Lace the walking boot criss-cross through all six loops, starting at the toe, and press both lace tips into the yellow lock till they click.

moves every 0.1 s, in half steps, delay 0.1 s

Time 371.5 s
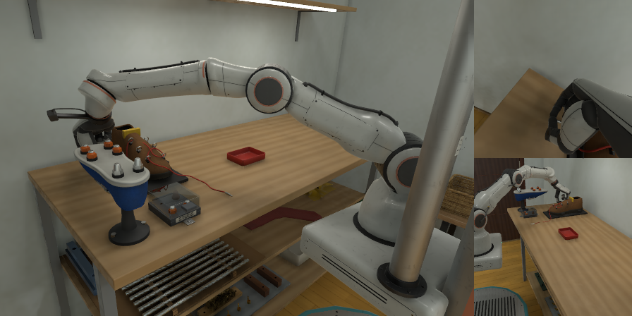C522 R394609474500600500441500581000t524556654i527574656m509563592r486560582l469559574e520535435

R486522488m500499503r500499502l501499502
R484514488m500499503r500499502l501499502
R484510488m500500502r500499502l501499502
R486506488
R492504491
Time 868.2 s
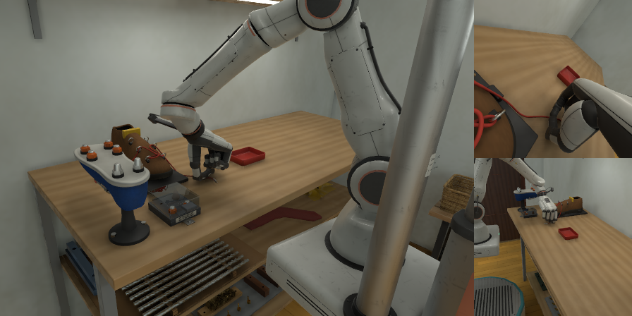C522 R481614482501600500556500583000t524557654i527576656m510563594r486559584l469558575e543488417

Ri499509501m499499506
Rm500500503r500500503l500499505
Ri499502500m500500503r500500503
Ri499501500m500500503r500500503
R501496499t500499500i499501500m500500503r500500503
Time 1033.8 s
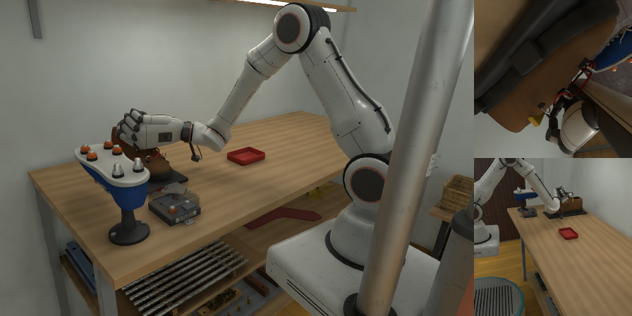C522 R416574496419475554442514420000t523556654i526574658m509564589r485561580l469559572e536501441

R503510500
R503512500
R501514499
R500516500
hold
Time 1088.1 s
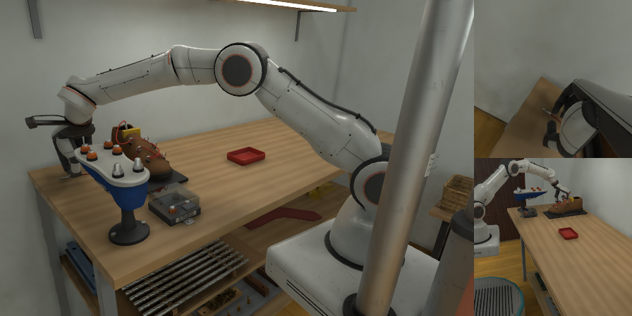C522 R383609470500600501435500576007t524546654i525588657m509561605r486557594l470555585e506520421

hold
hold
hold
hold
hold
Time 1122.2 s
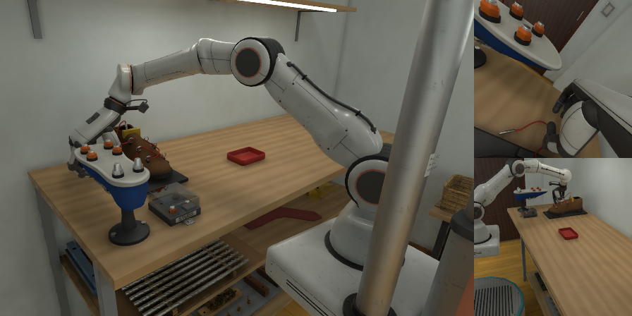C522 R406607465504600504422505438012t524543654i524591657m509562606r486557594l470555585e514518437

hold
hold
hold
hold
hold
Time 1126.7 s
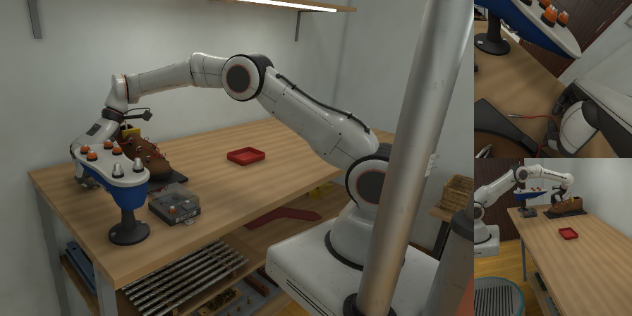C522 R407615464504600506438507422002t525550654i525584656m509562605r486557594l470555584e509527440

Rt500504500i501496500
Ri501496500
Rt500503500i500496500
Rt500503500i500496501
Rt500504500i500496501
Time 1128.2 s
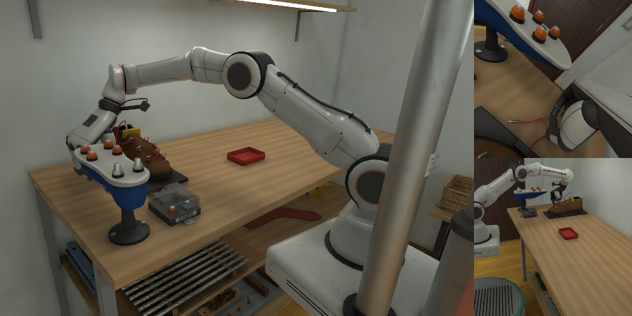C522 R406608463505600506438508422000t525558656i527575657m509562600r486557589l470557580e510525439

Rm500500496r499501496l500501497
Rm500500496r499501496l500501497
Rm500500496r500501496l500501497
Rm500500496r500501496l500501497
Rm500500496r500501497l500501497
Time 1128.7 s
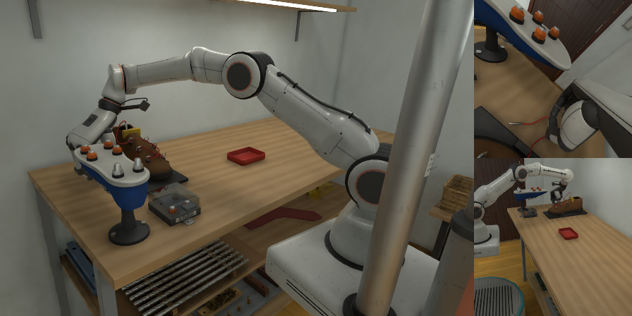C522 R406608463505600506438508422000t525558656i527575657m509563593r486558583l470559575e510526439

Rm500501497r499502498
Rr499502498
Rm500501499
Rr500501499
hold
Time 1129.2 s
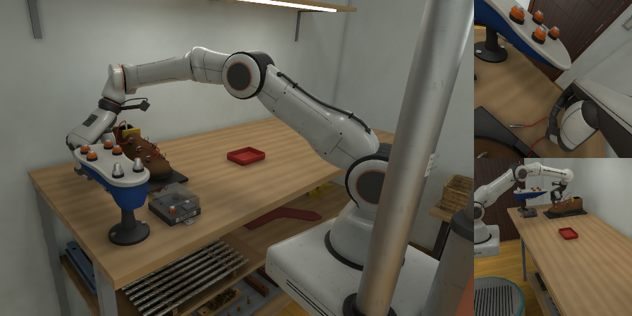C522 R406608463505600506438508422000t525558656i527575657m509564589r485560580l469559572e510526439

hold
hold
hold
hold
R500488497500502500500
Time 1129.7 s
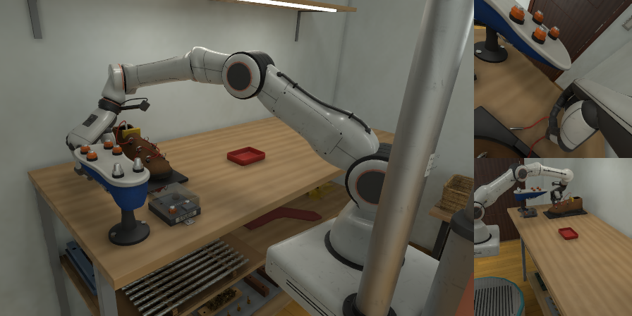C522 R406608463505600506438508422000t525558656i527575657m509564589r486561580l469559572e510526439

R499478496499506501500
R497464494498512504500
R495454491498518504500
R492448488497520503500
R491450484497524503500
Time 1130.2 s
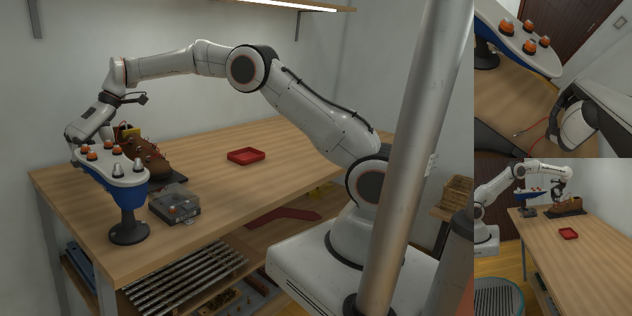C522 R405600462504600504430506429000t525558656i527575657m509564589r486561580l469559572e513519436

R488456481498528504500
R485462478500530503500
R483474478499530501500
R482484484501528501500
R487500495501520501500
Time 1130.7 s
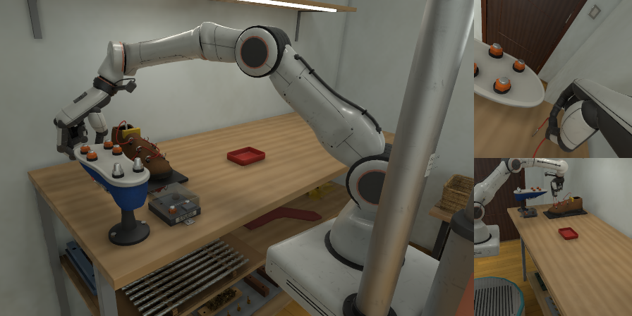C522 R400590457503600501413504450000t525558656i527575657m509564589r486561580l469559572e517511431

R490512504500512503500
R492526515500508503500
R492532521
R493532522500502503500
R493532522500502503500
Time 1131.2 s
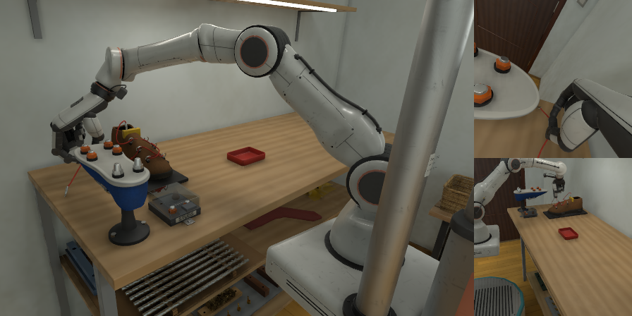C522 R397596460503600501409503459000t525558656i527575657m509564589r486561580l469559572e515514432

R492528524
R490530525
R492530526
R492528526
R490524525
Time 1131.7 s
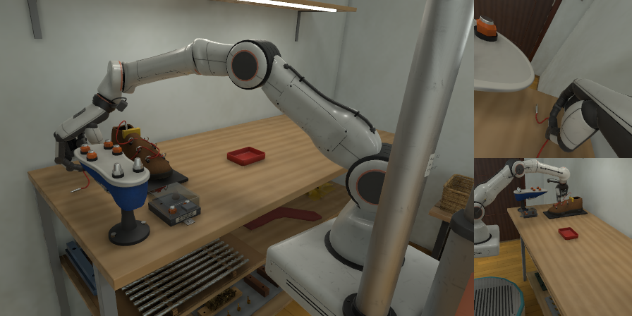C522 R394605466502600501409502459000t525558656i527575657m509564589r486561580l469559572e511522437

R492524524
R492520524
R493516522
R493512522
R493510520
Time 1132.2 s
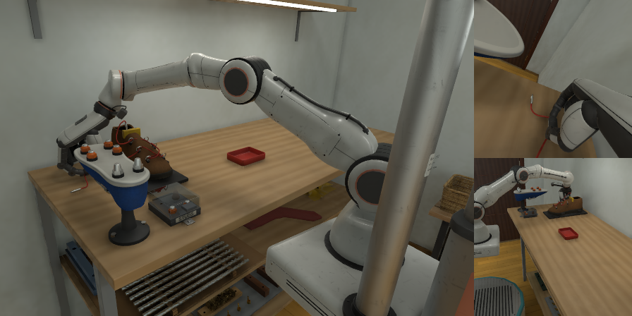C522 R391612473502600501409502459000t525558656i527575657m509564589r486561580l469559572e507531441

R496508514
R498506507
R500502503
hold
hold
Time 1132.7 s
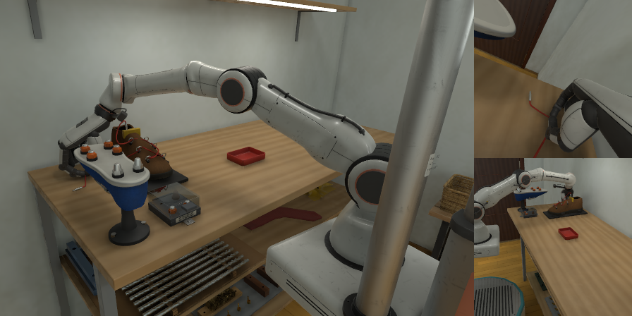C522 R390614476502600501409502459000t525558656i527575657m509564589r486561580l469559572e506535442

hold
hold
hold
hold
hold
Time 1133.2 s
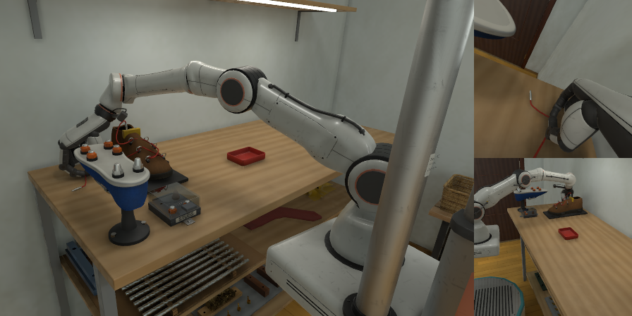C522 R390614476502600501409502460000t525558656i527575657m509564589r486561580l469559572e506535442

hold
hold
hold
hold
hold
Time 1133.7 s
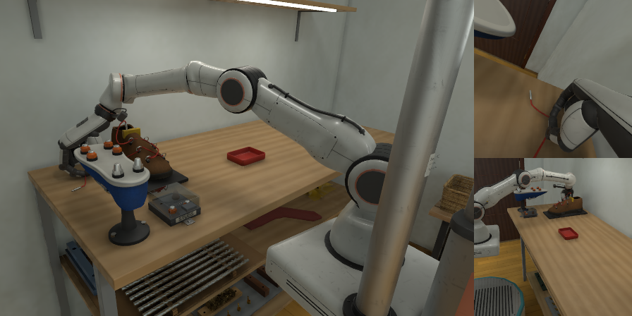C522 R390614476502600501409502460000t525558656i527575657m509564589r486561580l469559572e506535442

hold
hold
hold
hold
hold
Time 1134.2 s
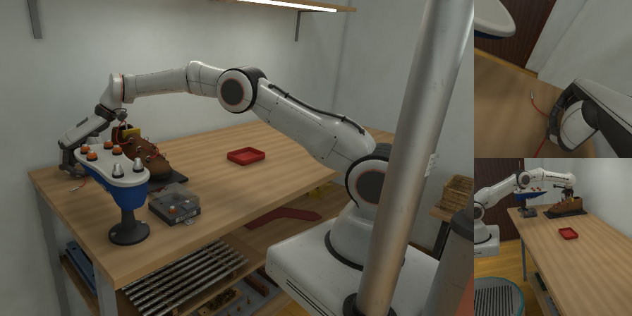C522 R390614476502600501409502460000t525558656i527575657m509564589r486561580l469559572e506535442

hold
hold
hold
hold
hold
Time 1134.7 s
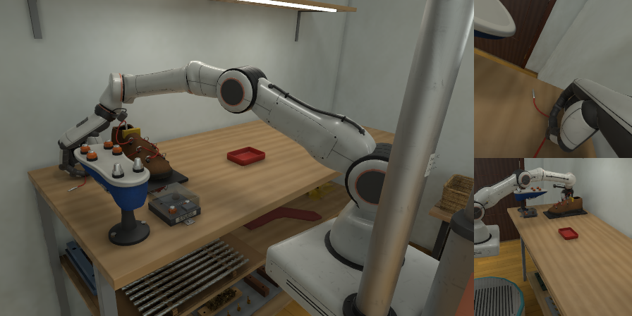C522 R390614476502600501409502460000t525558656i527575657m509564589r486561580l469559572e506535442

hold
hold
hold
hold
hold
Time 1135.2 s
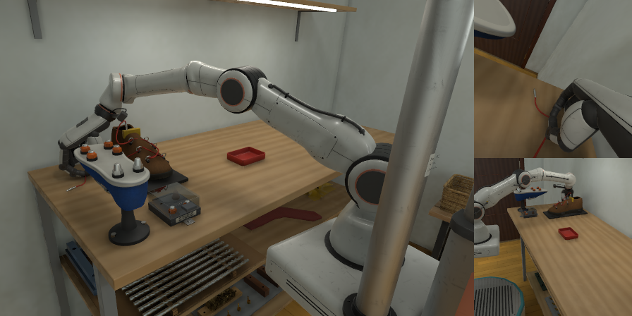C522 R390614476502600501409502460000t525558656i527575657m509564589r486561580l469559572e506535442

hold
hold
hold
hold
hold
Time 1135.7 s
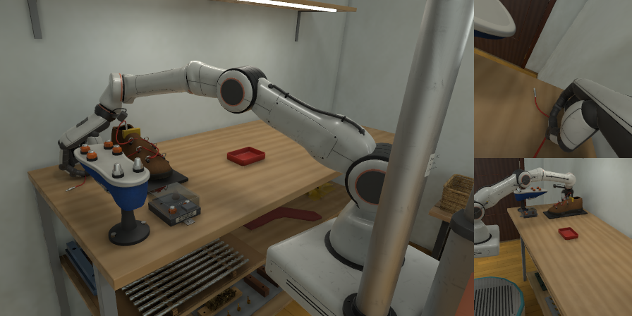C522 R390614476502600501409502460000t525558656i527575657m509564589r486561580l469559572e506535442

hold
hold
hold
hold
hold
hold
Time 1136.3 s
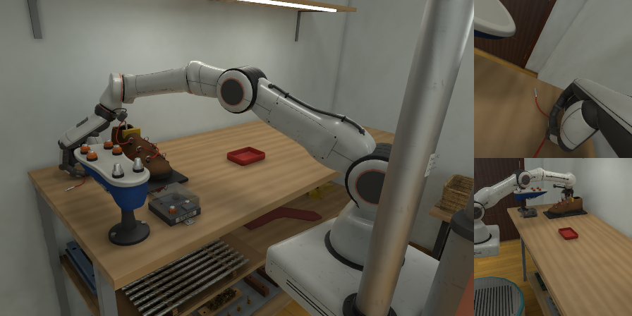C522 R390614476502600501409502460000t525558656i527575657m509564589r486561580l469559572e506535442

hold
hold
hold
hold
hold
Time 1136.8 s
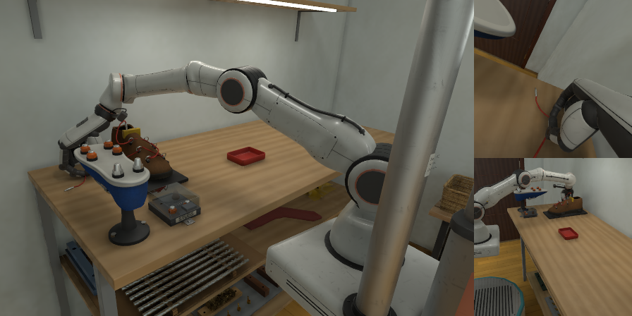C522 R390614476502600501409502460000t525558656i527575657m509564589r486561580l469559572e506535442

hold
hold
hold
hold
hold
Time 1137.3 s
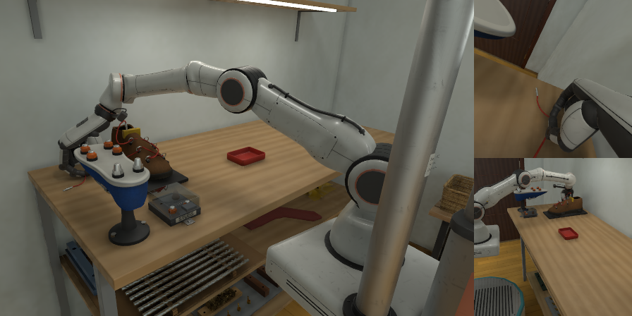C522 R390614476502600501409502460000t525558656i527575657m509564589r486561580l469559572e506535442

hold
hold
hold
hold
hold
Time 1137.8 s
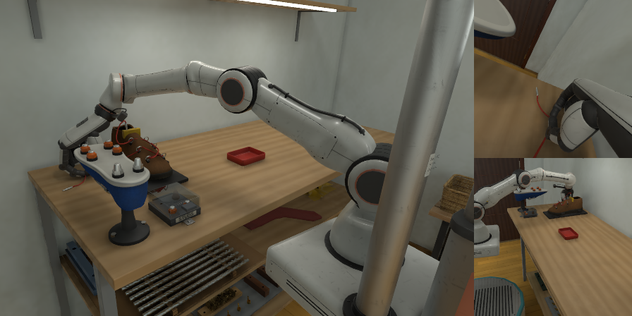C522 R390614476502600501409502460000t525558656i527575657m509564589r486561580l469559572e506535442

hold
hold
hold
hold
hold
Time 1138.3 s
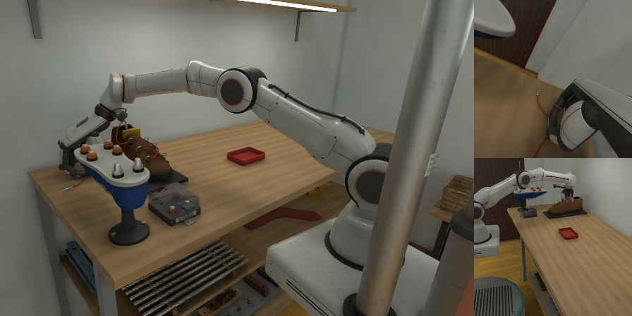C522 R390614476502600501409502460000t525558656i527575657m509564589r486561580l469559572e506535442

hold
hold
hold
hold
hold
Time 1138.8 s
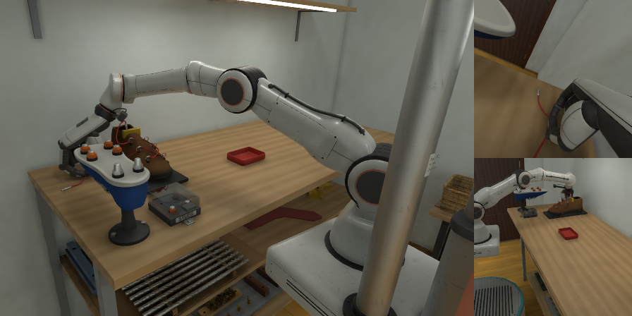C522 R390614476502600501409502460000t525558656i527575657m509564589r486561580l469559572e506535442

hold
hold
hold
hold
hold
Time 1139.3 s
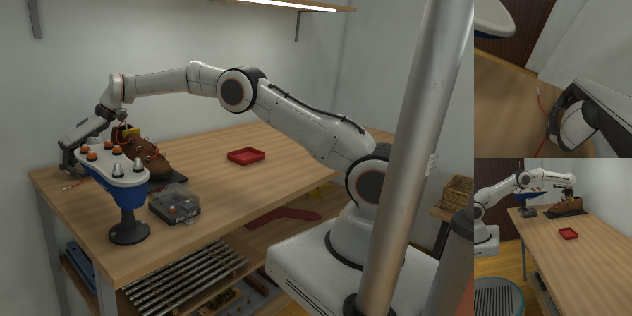C522 R390614476502600501409502460000t525558656i527575657m509564589r486561580l469559572e506535442

hold
hold
hold
hold
hold
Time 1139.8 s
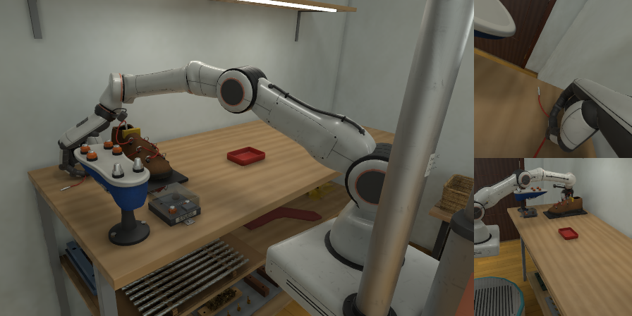C522 R390614476502600501409502460000t525558656i527575657m509564589r486561580l469559572e506535442

hold
hold
hold
hold
hold
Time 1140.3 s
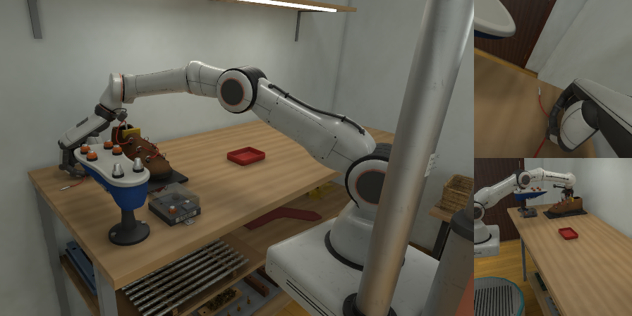C522 R390614476502600501409502460000t525558656i527575657m509564589r486561580l469559572e506535442

hold
hold
hold
R501502499
R500506500
Rt500503498i500498498m500500503r500499502l501499502
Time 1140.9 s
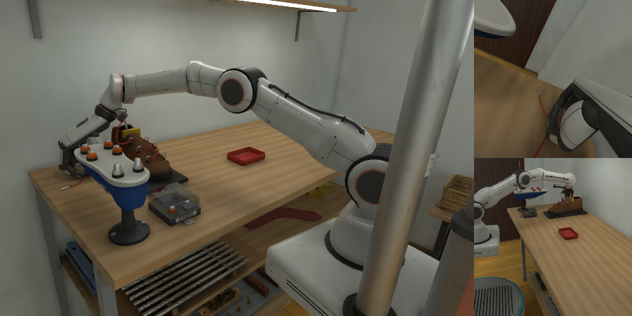C522 R390614476502600501409502460000t525558656i527575657m509564589r486561580l469559572e506535442

Rt500496499i499505499m500499506r500498505l501498505
Rt500491499i499509499m500496511r500497511l502496508
Rt500491500i499509500m499499512r500498507l501498509
Rm499500508l500499506
Rt500497500m500500503r500500503
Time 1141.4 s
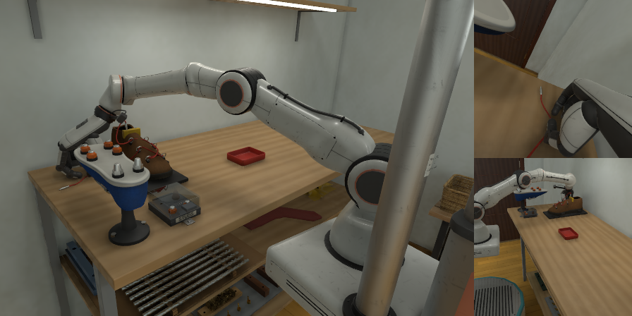C522 R390615476502600501409502459002t525549655i525585656m509561603r486557590l470556583e506535442

Rt500499500m500500502l500500502
R503498497501502501500r500500503
R504498496501506501500t500501500r500500502
R503498492499510501500m500501501
R504498486499520501500
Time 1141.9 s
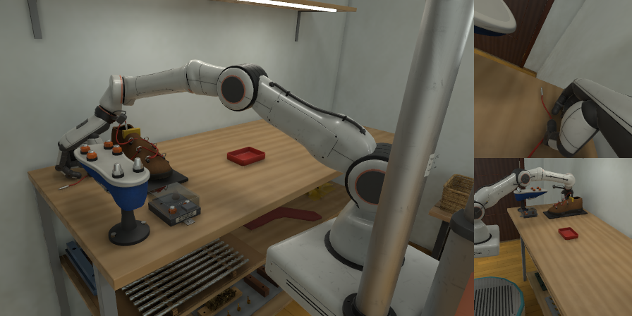C522 R390615475501600501407501463003t524549655i525585657m509561605r486557593l470556585e507532441

R505498482500526503500
R505498476500524503500
R504498475500518503500
R503498470
R502498469
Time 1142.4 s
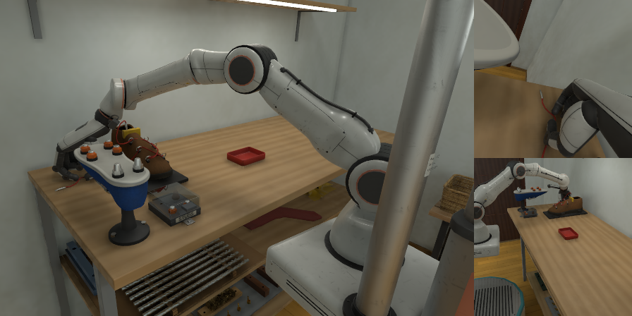C522 R390615469499600500402500481003t524549654i525585656m509562605r486557593l470556585e511521435

R498500474500496500500
R498500477500494500500
R499502484500494500500t500499500
R500502492
hold
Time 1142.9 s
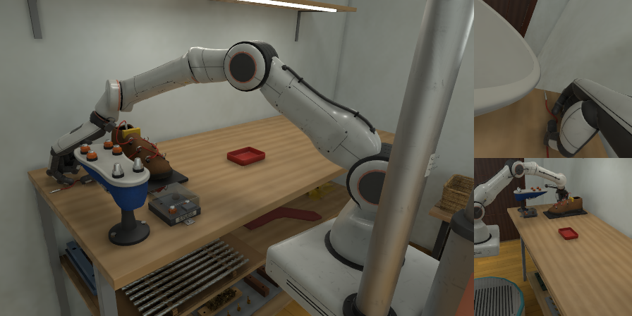C522 R389615464500600501403500477004t523548654i525585656m509562605r486557593l470556585e510520433

Rt501501501
hold
Rt502501501
Rt502502500
hold
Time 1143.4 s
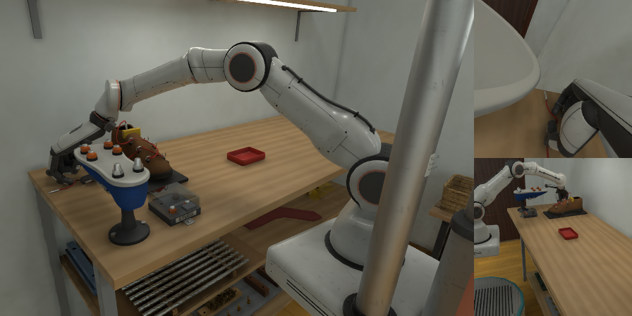C522 R389615464500600501403500477004t524548655i525585656m509562605r486557594l470556585e510520433

Rt502502500
hold
hold
hold
Rt503502500
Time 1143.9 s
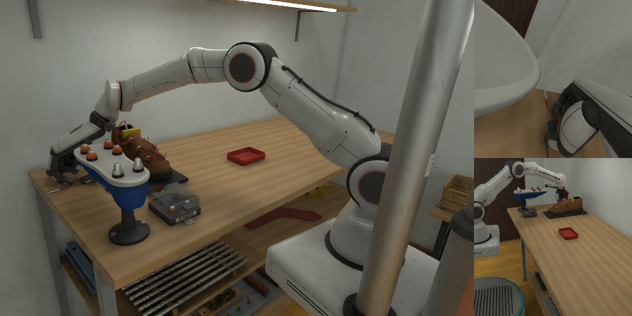C522 R389615464500600501403500477004t524548655i525585656m509562605r486557594l470556585e510520433

hold
hold
Rt502502500
hold
Rt500500499i500496500
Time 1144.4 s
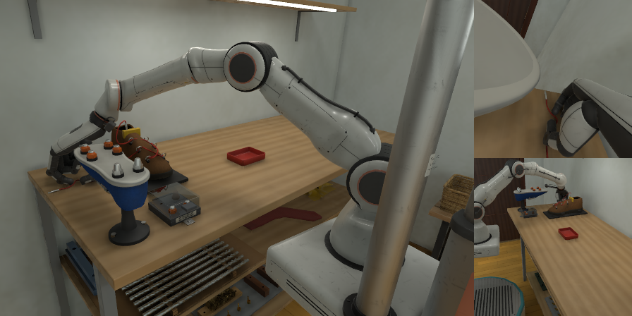C522 R389615464500600501403500477004t525548655i525585656m509562605r486557593l470556585e510520433

Ri500495500
Ri500495500
Ri501495500
Ri501495500
Ri500495500
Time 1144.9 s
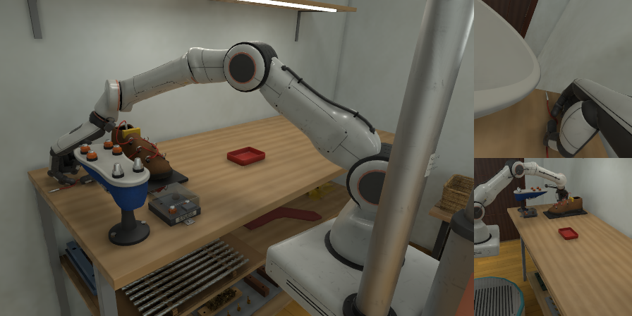C522 R389615464500600501403500477001t524548654i526578657m509562605r486557593l470556585e510520433

Rt500500501i500495500
Ri500495500
Ri501495499
Rt500504499i500499499
Rt501507498i501497498m500500497r500500497l501500497
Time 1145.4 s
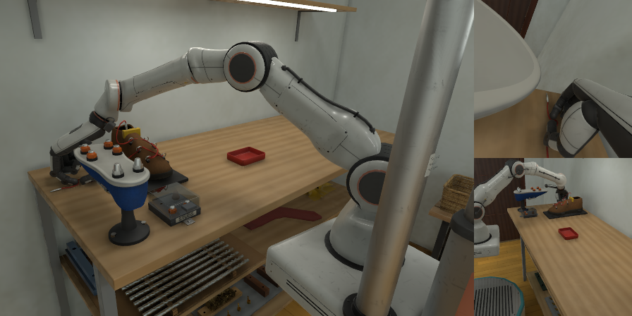C522 R389615464500600501403500477000t524548654i527571656m509562605r486557594l470556585e510520433

Rt501508498i501497498m500499495r500500496l501501496
R501502499r500500496
Rt500504499i500497499m500500495r500500496l501501496
R503498500m500500495r500500496
R503494503t500504499m500500496r500501496l500501497
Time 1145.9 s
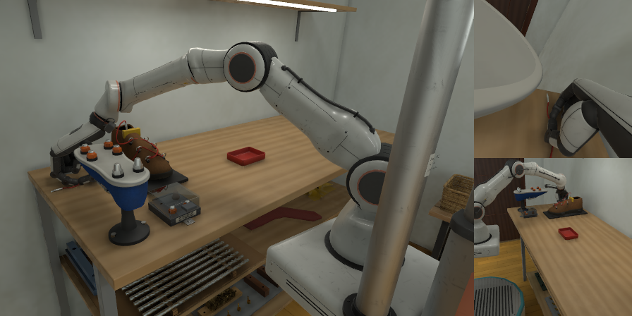C522 R389615464500600500403500477000t524553654i527570655m509562598r486557587l470557579e510520433

R501492507501502501500t501505499i501497498m500500496r500501496l500501497
R499490514501506501500i501496498m500500496r500501496l500501497
R496488522500512500500m500500496r499501496l500501497
R494490532500516500500m500501496l500501497
R494494535500518500500t501505498r499502498
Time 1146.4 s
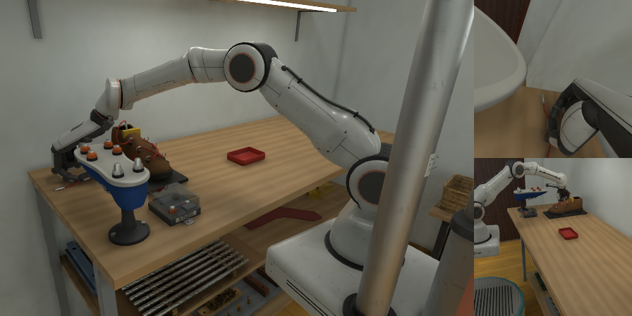C522 R388613469500600501401500485000t524553654i528570656m509562591r486558581l469559574e510521434

R495498537500522500500m500502498
R495496537500524500500r500502499l500500499
R497496535501524501500r500502499
R498496534501524501500
R500498533501524501500
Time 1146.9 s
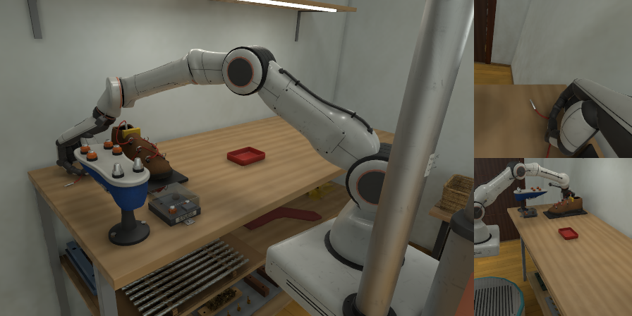C522 R386613479500600500400500507000t524553654i527570656m509564589r486561579l469559572e510523436

R499498528501520501500
R499498520501516501500
R502498511503510500500
hold
R503498500
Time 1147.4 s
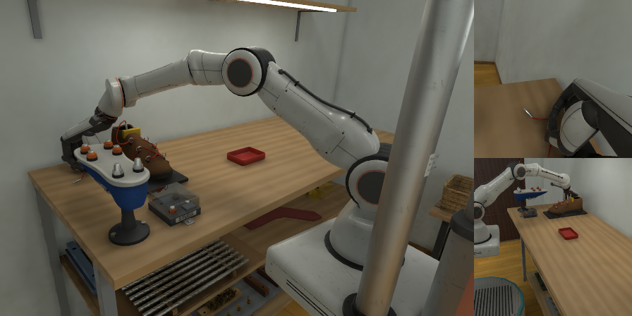C522 R386613484500600500402499519000t524553654i527570656m509564589r486561579l469559572e510523436

hold
hold
hold
hold
hold
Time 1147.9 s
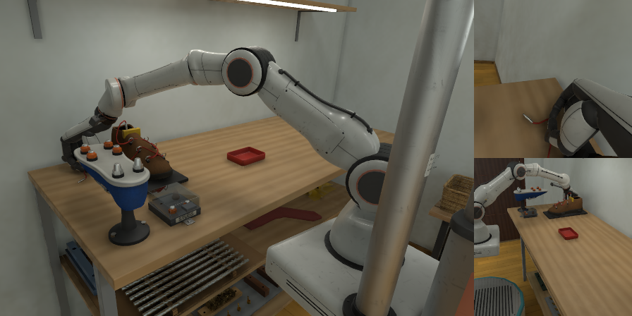C522 R386614484500600501402499519000t524553654i527570656m509564589r486561579l469559572e510523436

hold
hold
hold
hold
hold
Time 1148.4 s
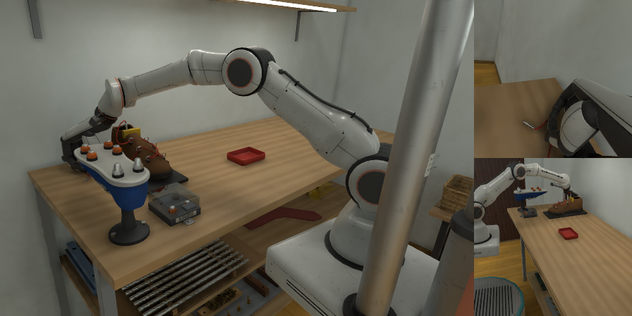C522 R386614484500600501402499519000t524553654i527570656m509564589r486561579l469559572e510523436

hold
hold
hold
hold
hold
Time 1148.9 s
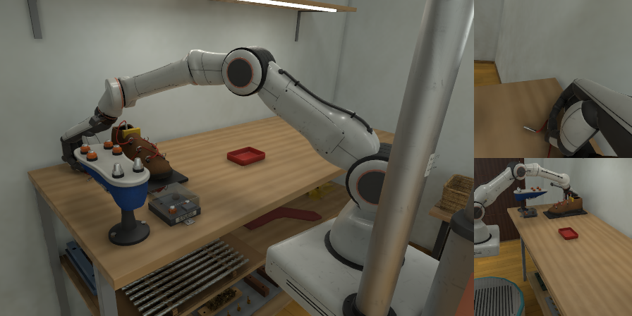C522 R386614484500600501402499519000t524553654i527570656m509564589r486561579l469559572e510523436

hold
hold
hold
hold
hold
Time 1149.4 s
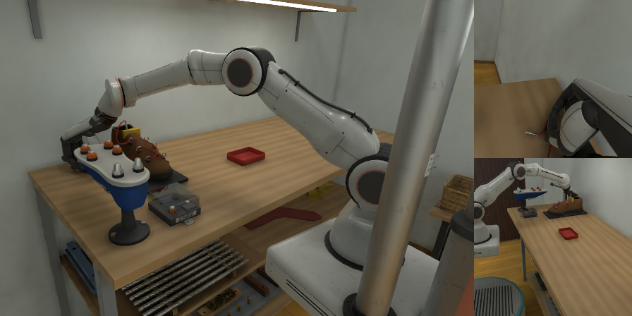C522 R386614484500600501402499519000t524553654i527570656m509564589r486561579l469559572e510523436

hold
hold
hold
hold
hold
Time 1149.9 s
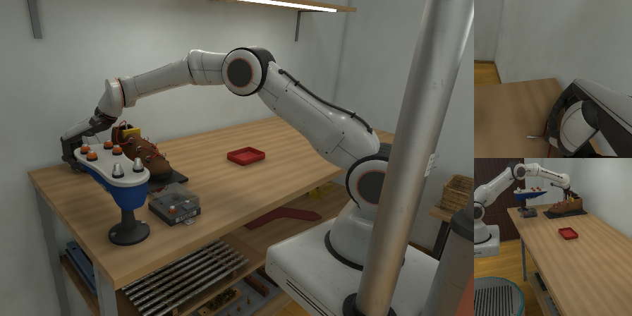C522 R386614484500600501402499519000t524553654i527570656m509564589r486561579l469559572e510523436

hold
hold
hold
hold
hold
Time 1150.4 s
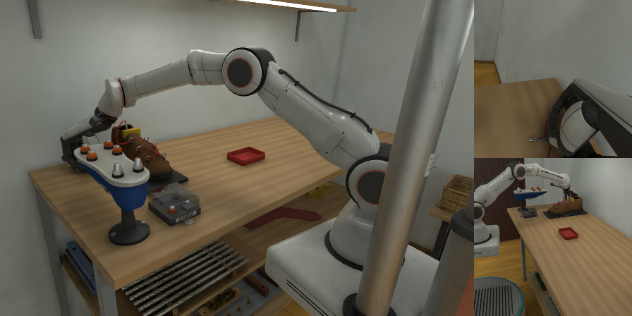C522 R386614484500600501402499519000t524553654i528570656m509564589r486561579l469559572e510523436

hold
hold
hold
hold
hold
